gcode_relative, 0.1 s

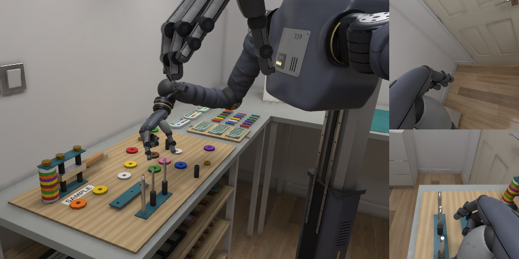R 434 -139 1003, -19 46 -87, 92 39 1, 49, tips 15 3 124, 15 91 126, 6 44 74, -10 41 66, -21 40 59. L 480 414 1362, 0 0 -100, -100 0 0, 96, tips 15 12 123, 21 -106 124, 4 -106 125, -13 -107 122, -28 -104 102. Camera 623 767 1423, -29 -89 -35, -96 29 4

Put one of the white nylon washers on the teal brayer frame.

T1 G91 G1 X9.0 Y-11.0 Z-10.9 A-0.4 B0.3 C-0.9 S40.6
T1 M100 (thumb) 0.0 0.7 -1.8
T1 M100 (index) 0.1 -6.0 -9.5
